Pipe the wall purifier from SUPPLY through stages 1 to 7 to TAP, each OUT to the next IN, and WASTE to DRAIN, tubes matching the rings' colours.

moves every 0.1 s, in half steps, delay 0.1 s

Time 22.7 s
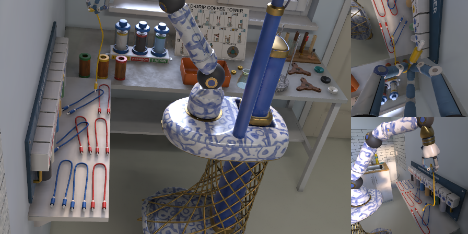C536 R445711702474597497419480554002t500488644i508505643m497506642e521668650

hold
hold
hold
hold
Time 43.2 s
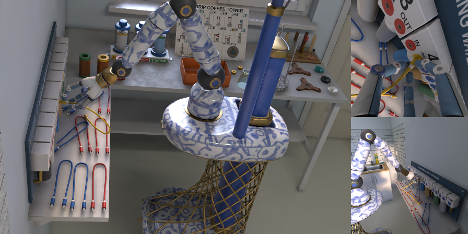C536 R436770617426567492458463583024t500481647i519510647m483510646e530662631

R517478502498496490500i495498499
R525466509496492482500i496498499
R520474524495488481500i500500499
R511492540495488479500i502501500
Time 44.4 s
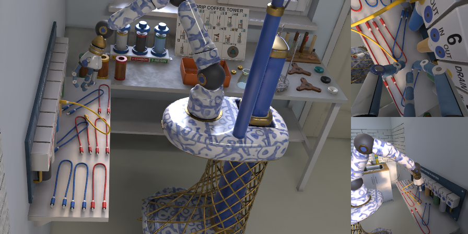C536 R442773653475592469427503568022t500481647i516510646m484510646e529672679

R493568576542486476500
R485592540546486477500
R481598515539490483500
R484588502528494489500
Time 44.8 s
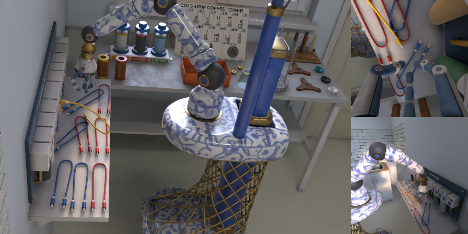C536 R441790668495600494420499561022t500481647i516510646m484510646e515681676

R492566500
R493546497506498499500
R495526497
R498514499
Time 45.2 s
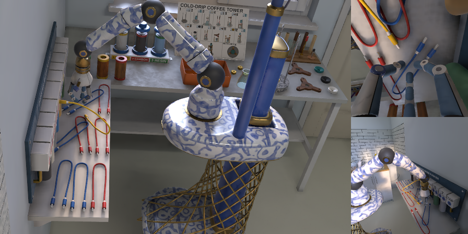C536 R439802668498600503419497559022t500481647i516510646m484510646e505690671

hold
hold
hold
R494508499500500502500
R490518500500498502500
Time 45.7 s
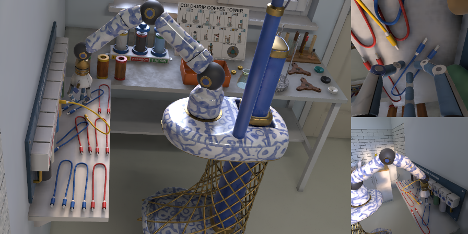C536 R439804668498600503419497559022t500481647i516510646m484510646e504691671

R488524501501498504500
R490526502501498504500
R492524502
R494522501
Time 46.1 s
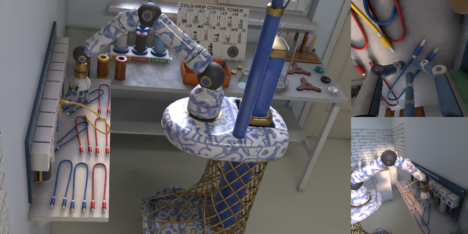C536 R436808668496600503418495558022t500481647i516510646m484510646e502694671

R497520503
R499516502t500503500i498499500m502498500
R500514500t500503499i496498499m504498499e497510507
R500514498t500509496i489493494m511493494
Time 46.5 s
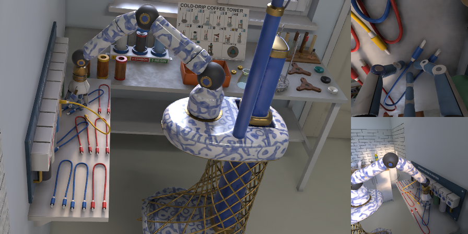C536 R435813669496600503418495558021t500482647i516509646m484510647e500697671

Rt500501499i498499499m502499499
Rt500506498i493496496m507496496
R499504502t500509496i488493493m511493493
Rt500514493i482489488m517489489
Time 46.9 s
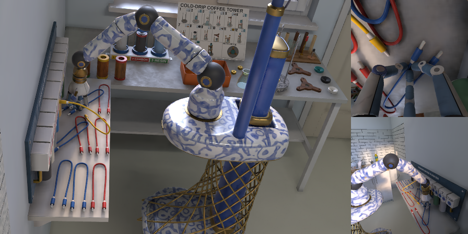C536 R436814668496600503418495557009t500487644i511507644m490506644e500698672

Rt500514493i482489488m516490489
hold
Rt500514493
Rm514489490
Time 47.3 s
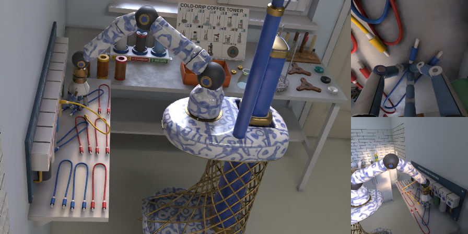C536 R436814668496600503418495557003t500489644i507505643m495506642e500698672

Rt500514493
hold
hold
R502480500499500504500t500515492i484490489
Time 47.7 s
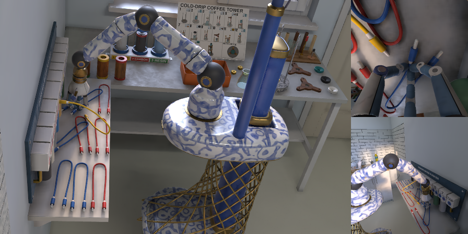C536 R435814668496600503418495558002t500489644i507505643m496506642e500698672

R504450499499500506500m513489489
R506408499498502509500
R507380496497504513500m513488489
R510368498495504515500
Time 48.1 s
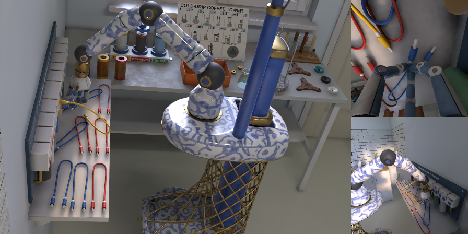C536 R436804668491600503419491558002t500489644i507505643m496506642e505690671

R512366499494504518500e581420504
R514370509492506527500
R519372518490508535500
R524376523487510542500
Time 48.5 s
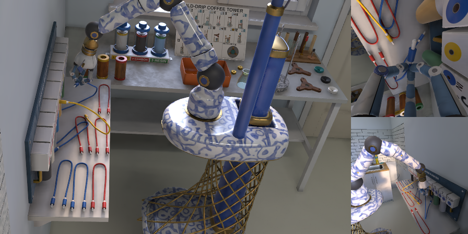C536 R438776668476597499423482561002t500489645i507505643m496506642e523672671

R525378527486512546500
R525380529485512549500
R525380529486514544500
R522380532486522528500
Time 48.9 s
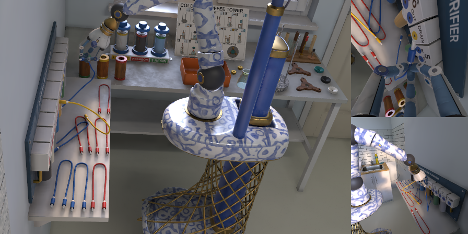C536 R442749674445583494438464570002t500489645i507505643m496506642e548659669

R519380528483528508500
R514382525481532490500
R514392524480536478500
R511432522479540472500
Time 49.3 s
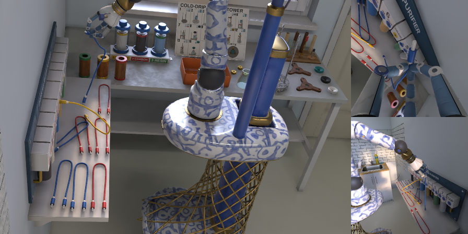C536 R446723680437578497457468584002t500489645i507505643m496506642e560653656

R507478521481542470500
R500524516481542470500
R497556513481542470500
R494572512481540472500
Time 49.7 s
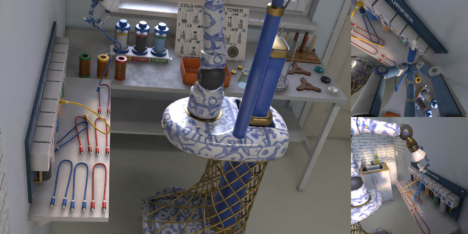C536 R448717684455589501479488597002t500489645i507505643m496506642e555655661

R493574516483536473500
R492572527487530478500e450534549
R491570539491522486500e456536549
R487572552496512491500e464536547
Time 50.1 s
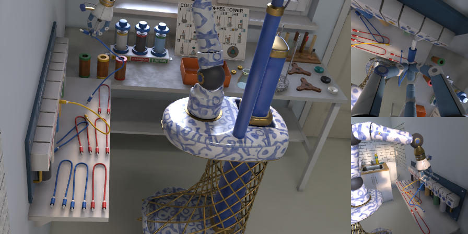C536 R447733688474596499504502600002t500489645i507505643m496506642e543662672

R483572561499504496500
R483572568
R483572570
R483572570
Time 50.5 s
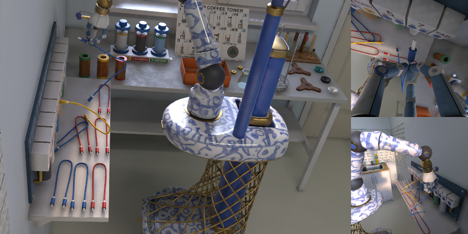C536 R444749700478598498510505599002t500489645i507505643m496506642e535670682

R483572568
R480570556
R478568540
R480558521e479540523
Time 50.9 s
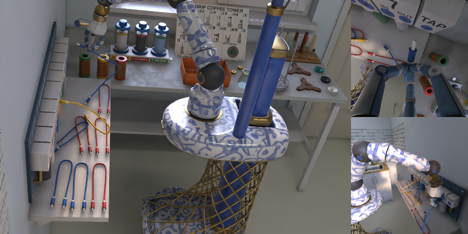C536 R440765714478597497510505599002t500489645i507504643m496506642e529681691

R483546506
R487530499
R491520498
R496510499
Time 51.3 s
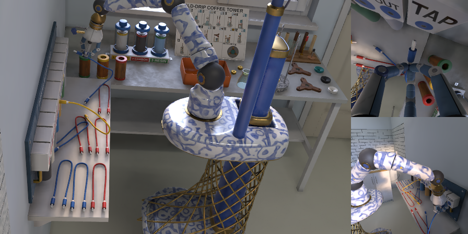C536 R437775717478597498510505599002t500489645i507504643m496506642e524688694

R498504500
hold
hold
hold
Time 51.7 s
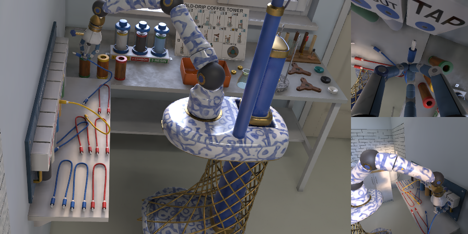C536 R436777717477597498510504599002t500489645i507504643m496506642e524689695

hold
R494492501501504485500
R486484503501510471500
R482480500502512465500
R485480497503512467500
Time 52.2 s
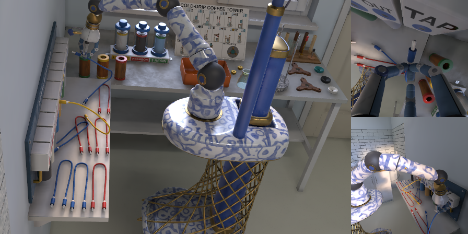C536 R435775717487599499513503599002t500489645i507504643m496506642e518692692

R489486496503508479500
R489496496502502491500
R492500500
R492500500
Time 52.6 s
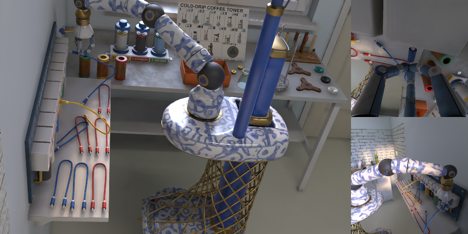C536 R433773717503600500519499598002t500489645i507504643m496506642e506703687

R492500500
R494500499
hold
hold
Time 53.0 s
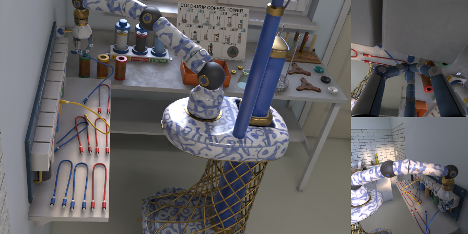C536 R431773717503600500519499598002t500489645i507504643m496506642e504705686

hold
R501494498499504506500
R503490497498506511500
R503486497497506513500
